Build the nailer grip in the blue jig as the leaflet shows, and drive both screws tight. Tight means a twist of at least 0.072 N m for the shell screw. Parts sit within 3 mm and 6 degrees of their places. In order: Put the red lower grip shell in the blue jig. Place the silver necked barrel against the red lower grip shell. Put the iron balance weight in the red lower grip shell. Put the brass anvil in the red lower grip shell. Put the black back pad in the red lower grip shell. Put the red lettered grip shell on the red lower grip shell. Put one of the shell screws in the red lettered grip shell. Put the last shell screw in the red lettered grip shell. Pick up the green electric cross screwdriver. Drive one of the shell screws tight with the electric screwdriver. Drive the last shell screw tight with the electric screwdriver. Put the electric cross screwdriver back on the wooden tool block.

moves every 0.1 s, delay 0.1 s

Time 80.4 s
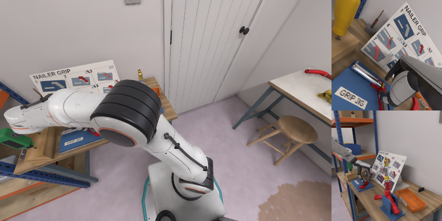C551 R384640338517598508466498594024t522534677i522596678m509561605r486557594l470556584e484542280

R524482531498486502500m500500495r500500496l501501496
R530483538498483502500t499492502i498509502m500500503r500500503l500500503
R533481537499483503500m500499505r500500503l500500503
R535479536500483503500m500500503r500500503
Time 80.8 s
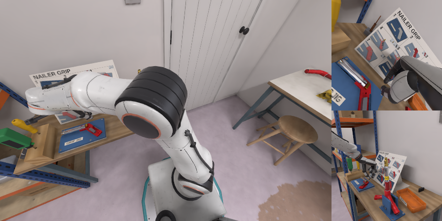C551 R392632350514599509449499586002t522549674i523584675m509561600r486557590l470556581e497537282

R536476535500483503500m500501502r500500502l500500501
R534475531500484502500
R533474529500486502500i500501500
R530475526501487502500
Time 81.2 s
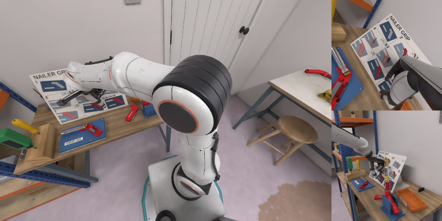C551 R405627365508599512428497569019t521538677i521595678m509562605r486557594l470556584e511537283

R529477525501487502500
R530478526500486501500
R530478526500486501500
R529478527501486501500
